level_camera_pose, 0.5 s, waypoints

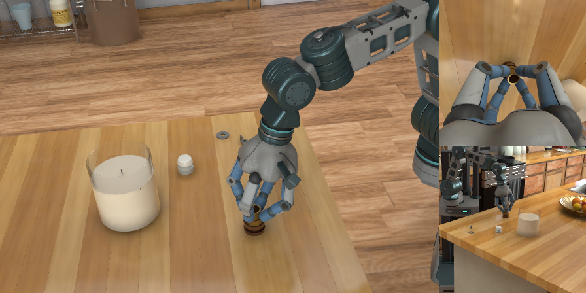R 25 666 723, -24 97 -7, -85 -17 49, 22, tips 0 -20 157, 21 0 157, 0 20 157, -20 0 157. Camera 720, -4 58 81, 100 6 0
R506666431476597493415483549022t500500500i500500500m500500500r500500500

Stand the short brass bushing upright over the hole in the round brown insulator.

R506666431476597493415483549040t500491500i509500500m500510500r490500500
